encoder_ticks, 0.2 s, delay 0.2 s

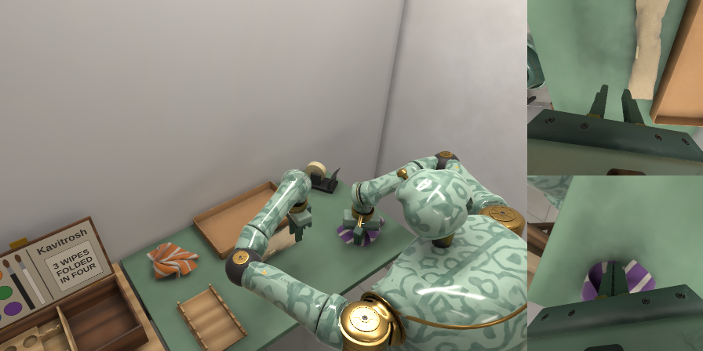R joints 97 35 -91 117 115 -106 157, 450 -117 16, 1 0 -100, 65 76 1, 2. L joints 102 24 -79 95 131 -123 15, 533 82 106, 0 -1 -100, 99 -15 0, 26. Torso joints 199. Base. Camera -165 651 1087, 64 -42 -64, -58 -82 -4
3152,2452,1013,3384,3358,839,3831,2,3208,2320,1148,3126,3537,646,2214,26,199,0,0,2048

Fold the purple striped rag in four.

3172,2472,1037,3426,3415,797,3779,0,3207,2315,1147,3124,3535,648,2217,26,200,0,0,2048
